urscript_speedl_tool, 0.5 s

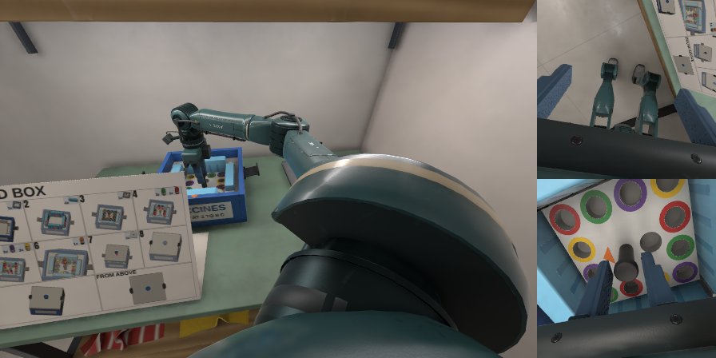R -227 409 542, 1 100 0, -2 0 100, 32. L -430 121 52, 0 100 0, 51 0 86, 110. Base. Head -59 38. Camera 1311, 0 61 79, 100 0 0

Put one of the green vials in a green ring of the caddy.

speedl(in_tool([-0.005, 0.002, -0.050, -0.01, 0.00, 0.00]), a=5) # right
rq_move(181) # right
speedl(in_tool([0.000, 0.000, 0.000, 0.00, 0.00, 0.00]), a=5) # left
rq_move(0) # left
set_base([0.000, 0.000, 0.000])
set_head([0.00, 0.00])
